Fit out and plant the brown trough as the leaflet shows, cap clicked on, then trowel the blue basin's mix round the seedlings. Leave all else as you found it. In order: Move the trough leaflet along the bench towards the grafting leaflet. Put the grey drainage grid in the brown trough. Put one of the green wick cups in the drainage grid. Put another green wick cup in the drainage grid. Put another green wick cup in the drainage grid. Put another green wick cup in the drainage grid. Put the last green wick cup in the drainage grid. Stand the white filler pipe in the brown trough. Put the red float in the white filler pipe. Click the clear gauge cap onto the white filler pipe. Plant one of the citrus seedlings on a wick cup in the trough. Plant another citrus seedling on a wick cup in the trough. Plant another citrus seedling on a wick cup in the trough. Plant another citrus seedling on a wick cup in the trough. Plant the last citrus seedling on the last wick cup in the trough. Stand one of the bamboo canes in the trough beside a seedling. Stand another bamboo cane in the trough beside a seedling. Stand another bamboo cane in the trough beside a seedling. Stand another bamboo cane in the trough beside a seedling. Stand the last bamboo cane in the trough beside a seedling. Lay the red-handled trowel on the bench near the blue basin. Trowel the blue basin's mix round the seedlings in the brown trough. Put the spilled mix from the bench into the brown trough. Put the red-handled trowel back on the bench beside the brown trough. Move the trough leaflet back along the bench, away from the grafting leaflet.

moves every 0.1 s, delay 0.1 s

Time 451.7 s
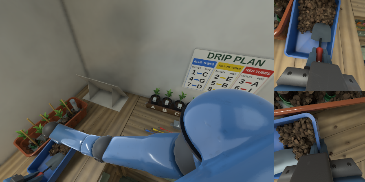C543 R387689342493597524547482586008e466620300 L370687293533574559588500452022e421649221

L518500529507501496500
L508496516505501497500
L496493502504501498500
L486491495506500497500
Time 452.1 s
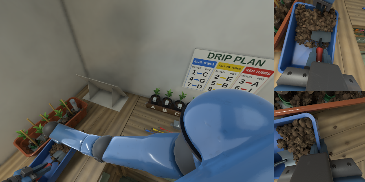C543 R387689342493597524547482586008e466620299 L374687301536567565587500451022e422649222

L480491493507500496500
L477492488506500497500
L477494483505499498500
L480496479503499498500
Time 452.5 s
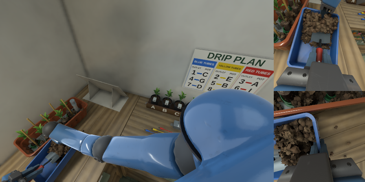C543 R387689342492597523548483586008e466620300 L365684298540559570587500451022e416647223

L483497479502500499500
L490498486
hold
L501499499
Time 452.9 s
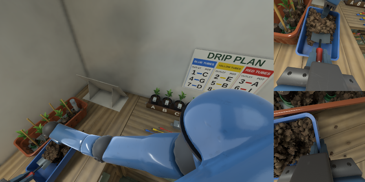C543 R387689342492597524548483586008e466620300 L359683291540557572587500451022e411645221

hold
hold
L501499500501500499500
hold
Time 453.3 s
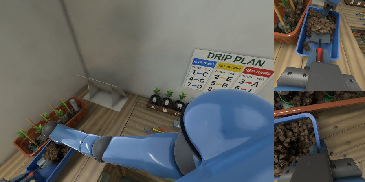C543 R387689342492597523548483586008e466620299 L359683291540557572587500451022e411645221

hold
hold
hold
hold
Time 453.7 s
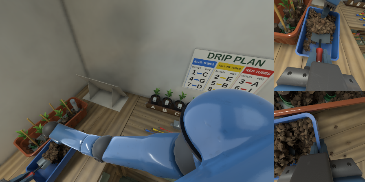C543 R387689342492597524548483586008e466620300 L359683291541556572587500451022e410645221

hold
hold
hold
hold
